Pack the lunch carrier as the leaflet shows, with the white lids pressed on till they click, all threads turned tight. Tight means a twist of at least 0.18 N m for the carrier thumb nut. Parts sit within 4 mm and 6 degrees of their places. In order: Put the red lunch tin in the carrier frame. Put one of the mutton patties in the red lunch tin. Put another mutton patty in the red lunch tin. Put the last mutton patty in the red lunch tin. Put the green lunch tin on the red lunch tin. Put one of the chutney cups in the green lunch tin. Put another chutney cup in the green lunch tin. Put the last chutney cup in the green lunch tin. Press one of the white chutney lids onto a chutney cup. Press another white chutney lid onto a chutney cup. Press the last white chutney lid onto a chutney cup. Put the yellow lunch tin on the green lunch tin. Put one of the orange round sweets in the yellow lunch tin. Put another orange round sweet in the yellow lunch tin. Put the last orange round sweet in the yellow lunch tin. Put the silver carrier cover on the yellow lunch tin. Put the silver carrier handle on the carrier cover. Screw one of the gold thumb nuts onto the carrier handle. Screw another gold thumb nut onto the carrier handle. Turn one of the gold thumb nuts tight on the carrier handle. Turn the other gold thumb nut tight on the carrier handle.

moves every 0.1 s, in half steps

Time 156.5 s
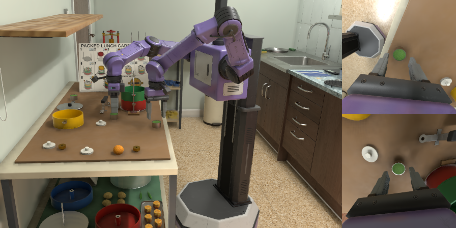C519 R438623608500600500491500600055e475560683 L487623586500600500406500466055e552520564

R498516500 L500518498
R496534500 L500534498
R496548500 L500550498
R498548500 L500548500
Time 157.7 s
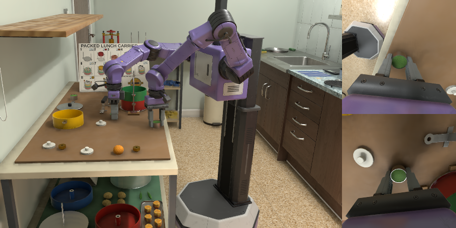C519 R438632608500600500491500600038e475565683 L487632585500600500406500466038e547523564

hold
hold
R500478502
R500450504
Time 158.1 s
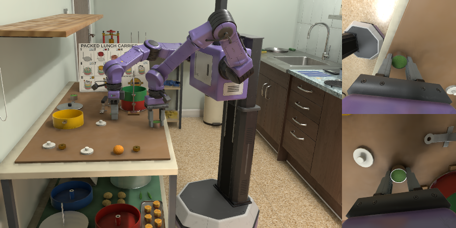C519 R438632608500600500491500600038e475564683 L487632585500600500406500466038e547523564

R503414514
R507390530
R514384555
R521392579
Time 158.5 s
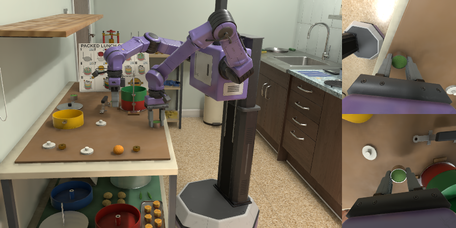C519 R439615612500600500491500600038e473554689 L487632585500600500406500466038e547523564

R528410603
R531426617
R533446625
R533466625
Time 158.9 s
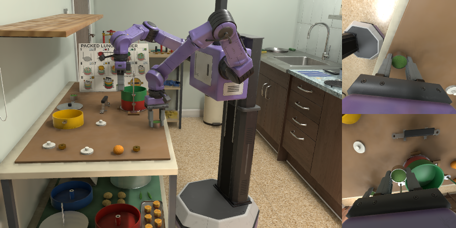C519 R444602630499600499491501600038e470542710 L487632585500600500406500466038e547523564

R531514607
R524558585
R514586551
R507584524
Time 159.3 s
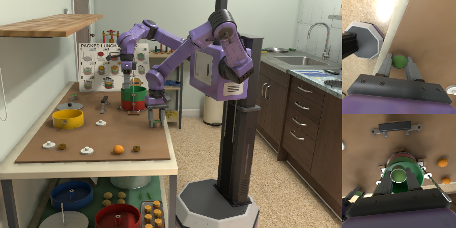C519 R448608646499600499491501600038e469543727 L487632586500600500406500466038e547523564

R502566508
R502546502
R502524500
R500510500
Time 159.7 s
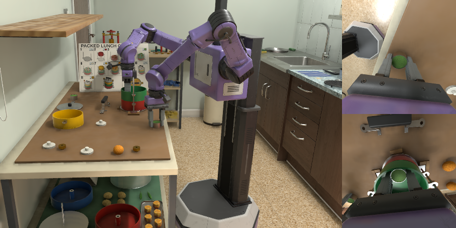C519 R448617647500600500491500600038e467547728 L487632585500600500406500466038e547523564

hold
hold
hold
R500500500500500500506
